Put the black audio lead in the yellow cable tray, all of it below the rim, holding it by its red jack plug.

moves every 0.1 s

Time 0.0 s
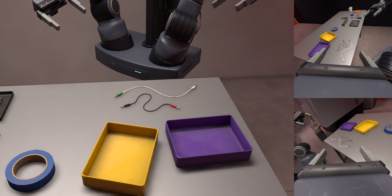C535 R437588492578538450440522423110e418533588 L564575491422542453458521588110e568544583

L500500501500500500460
L498501497500498500460
R500499501 L495503491500496501460
L489507482501492502500
L482511472502487503460
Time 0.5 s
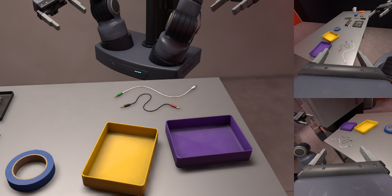C535 R438588492578538450440522423110e418533588 L561577485426541447450519585086e566543583

L478514467502483503460
L478515467502482503460
L479516468503481503466
L479517470503481503500
L479517472503480503500
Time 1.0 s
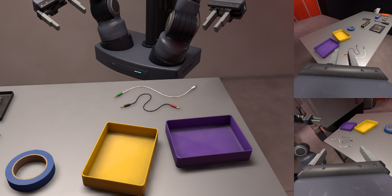C535 R437588492578538450440522424110e418533588 L549586467444541427424511564030e559540581

L480516474504480503500
L480516476504480503500
L481516479503481503500
L482517481504481503500
L483517483504481503500
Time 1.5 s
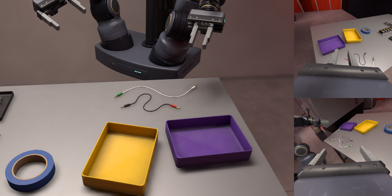C535 R437588492578538450440522423110e418533588 L539595455470545416406503535030e557537577

L483518484504481502500
L483518486504481502500
L484518487505481502500e514492459
L484518489505481502500e505490452
L486517490504481502500e500490448
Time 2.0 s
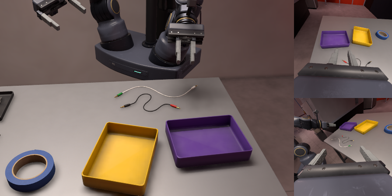C535 R437588492578538450440522424110e418533588 L530605448499552414400498500030e564533558

L486518492504481502500
L488518493504482502500
L488519494504481501500
L490519496505481501500
L491521498505481501500
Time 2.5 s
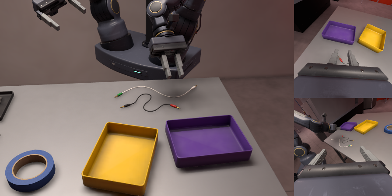C535 R437588492578538450439522424110e418533588 L523616444525559423406496466030e561532526

L493522499505481501500
L495522500505481501500
L497521502504482501500
L500522504504483500500
L502518504503486500500
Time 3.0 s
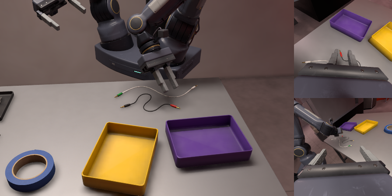C535 R437588492578538450440522424110e418533588 L522628445547565441422499437030e551539501

L502512503502490500500
L502505503502495500500
L501502502501498500500
L501500501
hold
hold
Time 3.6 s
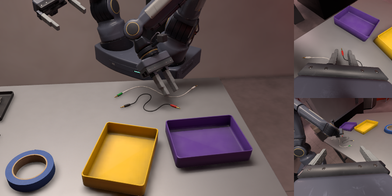C535 R437588492578538450440522423110e418533588 L522630445551566445427500432030e549541497

hold
hold
L501499501
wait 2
L501501500
L505510496
L509520492500500501500
L510524492
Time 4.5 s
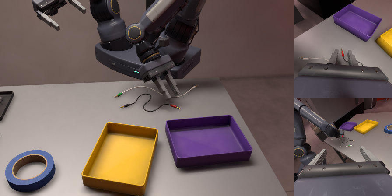C535 R437588492578538450440522423110e418533588 L524634443551566445427500432030e549542495

L507521494
L504513497
L502506499
hold
hold
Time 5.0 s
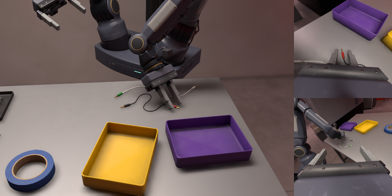C535 R437588492578538450440522423110e418533588 L526640441551566445427500432030e548545491

L501501501500500500470
hold
hold
hold
hold
hold
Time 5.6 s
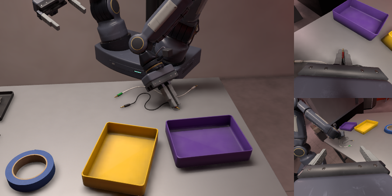C535 R437588492578538450440522423110e418533588 L526640442551566445427500432006e548545491

hold
hold
L495493500500501501500
L490484500500504501500
L484469500500507500500
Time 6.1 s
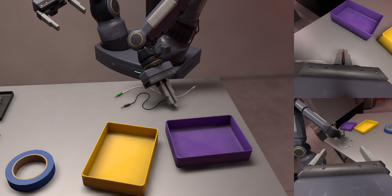C535 R437588492578538450440522423110e418533588 L523636441548567443424500435006e548544493

L479458499499509499500
L477453497499510499500
L476451495499512499500
L477450494498512499500
L478451492498512499500
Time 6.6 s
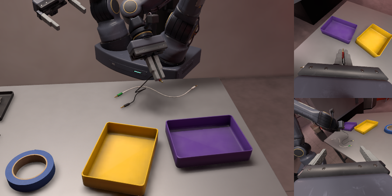C535 R437588492578538450440522423110e418533588 L511611439537565433413500451006e552537505

L478450489498512500500
L480450487498512500500
L482451485498512499500
L483451482497511499500
L485454479497511500500
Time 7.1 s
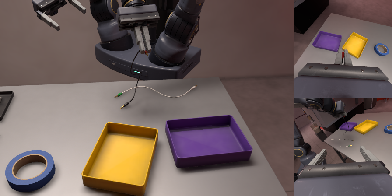C535 R437588492578538450440522423110e418533588 L500585430523562425404500471006e554534512

L486453475497511500500
L488456471497510499500e498504490
L489458467497509499500e496506484
L491465462497508500500
L491469459497508500500
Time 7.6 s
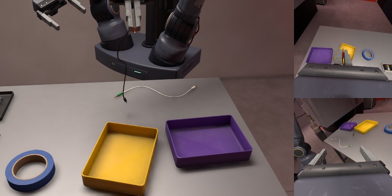C535 R437588492578538450440522424110e418533588 L494563412510559420401500488006e552536506

L493475455497507500500
L492480452496506500500
L492487452497505500500
L492492454497504500500
L493498459
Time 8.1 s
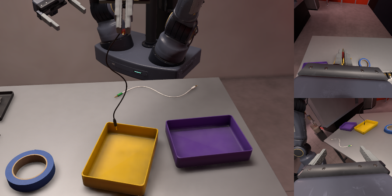C535 R437588492578538450440522424110e418533588 L490556387502556417400500497006e543544491

L494501464497501500500
L494502471
L494502475
L495503480499500500500
L496503485
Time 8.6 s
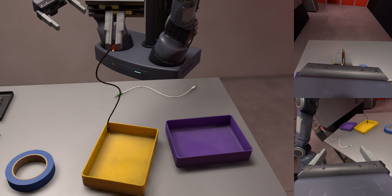C535 R437588492578538450440522424110e418533588 L487557372501554416400500498006e531553480

L498502490
L499500494
L499500498499500500500
hold
L501499501
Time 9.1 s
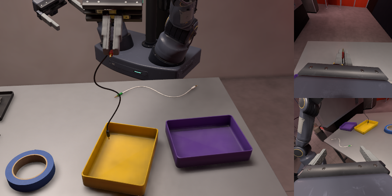C535 R437588492578538450440522423110e418533588 L486558370502553415400500498006e528556478

hold
hold
hold
hold
hold
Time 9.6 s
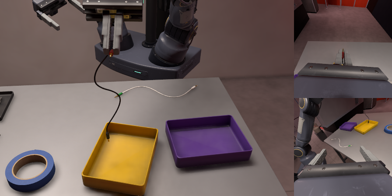C535 R437588492578538450440522423110e418533588 L486558369501553415400500498006e528556478

hold
hold
hold
hold
hold
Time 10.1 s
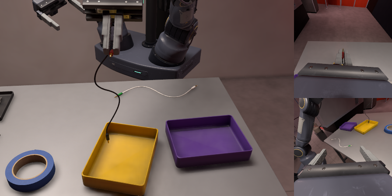C535 R437588492578538450440522423110e418533588 L486558369501553415400500498006e528556478

hold
hold
hold
hold
hold
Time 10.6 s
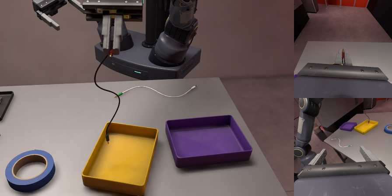C535 R437588492578538450440522423110e418533588 L486558369501553415400500498006e528556478

hold
hold
L499503503
L499507504
L500511503
L500514502
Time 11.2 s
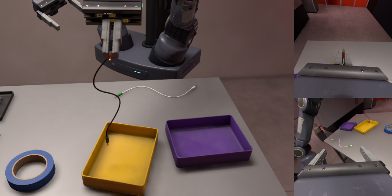C535 R437588492578538450440522423110e418533588 L486561370502553415400500498006e530555479

L500517501
L500519501501500500500
L499522502
L498524502502501500500
L496525503503501500500
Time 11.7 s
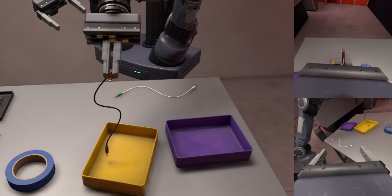C535 R437588492578538450440522423110e418533588 L485572370501554416400500498006e534555478

L495527503503501500500
L494529504504501500500
L496528504505501500500
L498529503505501500500
L499528502505501500500
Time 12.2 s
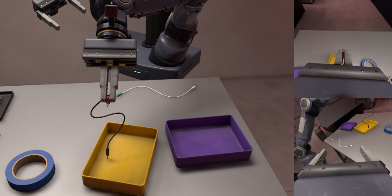C535 R437588492578538450440522423110e418533588 L483588371500561421400500500006e535558476

L501528501505502500500
L504529501505502500500
L507529500505502500500
L508529500505502500500
L509528501505502500500
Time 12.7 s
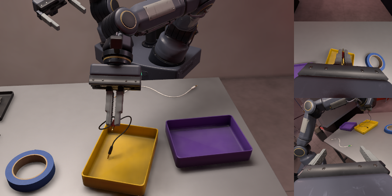C535 R437588492578538450440522423110e418533588 L485604371497568427400500503006e538562473

L510529502505502500500
L510528502504503500500
L510528502505503500500
L509529500505503500500
L507528498505503499500
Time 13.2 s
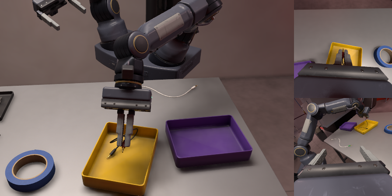C535 R437588492578538450440522423110e418533588 L490620371494574433400500508006e543567471

L505528497505503499500
L503525495504503500500
L501524494503503500500
L500521493503502500500
L500518494502502499500
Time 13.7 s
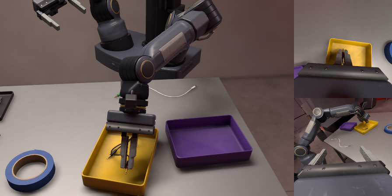C535 R437588492578538450440522423110e418533588 L491634368491579440401499513006e543576466

L500514495501502499500
L500510497
L500506498
hold
hold
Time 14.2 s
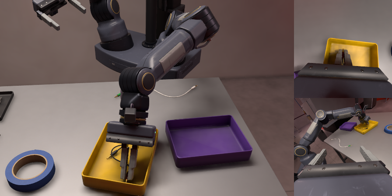C535 R437588492578538450440522423110e418533588 L491639366491580441401500515006e542580464

hold
L500499501
hold
hold
hold
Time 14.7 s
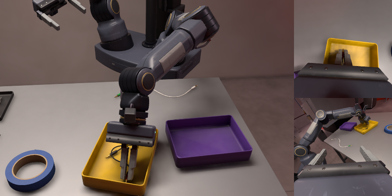C535 R437588492578538450440522423110e418533588 L491639366491580441401500515006e542580464

hold
hold
hold
hold
hold
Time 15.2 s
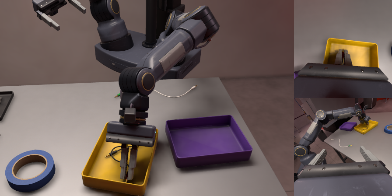C535 R437588492578538450440522423110e418533588 L491639366491580441401500515006e542580464

hold
hold
hold
hold
hold
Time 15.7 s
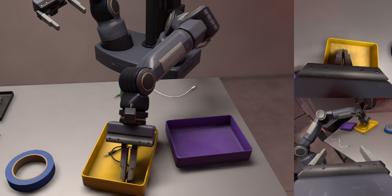C535 R437588492578538450440522423110e418533588 L491639366491580441401500515006e542580464

hold
hold
hold
hold
hold
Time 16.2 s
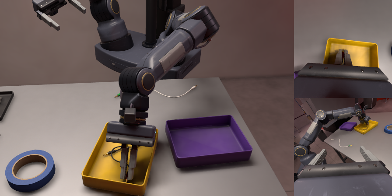C535 R437588492578538450440522423110e418533588 L491639366491580441401500515006e542580464

L500499501500500500518
hold
hold
hold
hold
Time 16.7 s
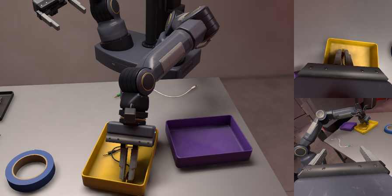C535 R437588492578538450440522423110e418533588 L491639366491580441401500515017e542580464

hold
L500496502
L501490503
L501480505498500501540
L502467509496500501540
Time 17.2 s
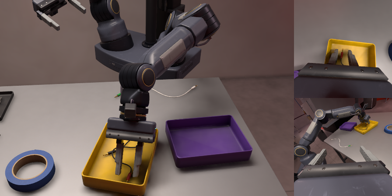C535 R437588492578538450440522423110e418533588 L491635367491579440401500515038e543577465

L503457514495500501532
L503452520493500501500
L504454525491500501500
L504457528490500502500
L504465527491500502500
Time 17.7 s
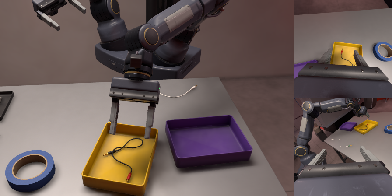C535 R437588492578538450440522423110e418533588 L493612377489570429401500515070e551559477

L503476521493500501500
L502488513496500500500
R500500500 L501495506
hold
hold
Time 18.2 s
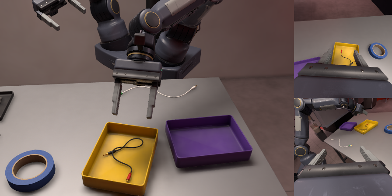C535 R437588492578538450440522423110e418533588 L494605383488564424401500515070e553552484

hold
hold
hold
hold
hold
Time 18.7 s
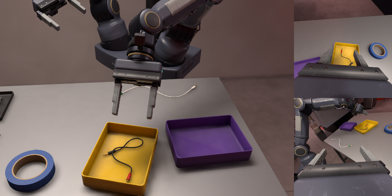C535 R437588492578538450440522423110e418533588 L494605383488564424401500515070e553552484

hold
hold
hold
hold
hold
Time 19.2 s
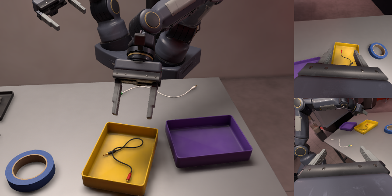C535 R437588492578538450440522423110e418533588 L494605383488564424401500515070e553552484

done
